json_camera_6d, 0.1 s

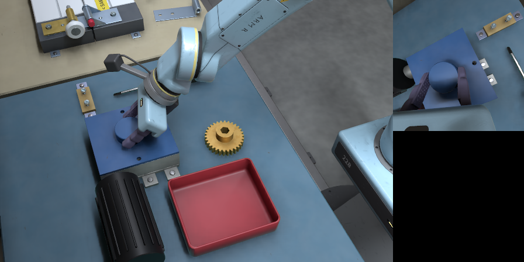R -126 -25 822, -65 51 56, -9 -78 62, 53. Camera 698, 0 -62 -78
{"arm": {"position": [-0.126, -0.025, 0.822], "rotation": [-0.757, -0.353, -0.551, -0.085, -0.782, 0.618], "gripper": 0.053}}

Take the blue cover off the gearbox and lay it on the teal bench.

{"arm": {"position": [-0.125, -0.027, 0.821], "rotation": [-0.756, -0.352, -0.551, -0.087, -0.781, 0.618], "gripper": 0.041}}
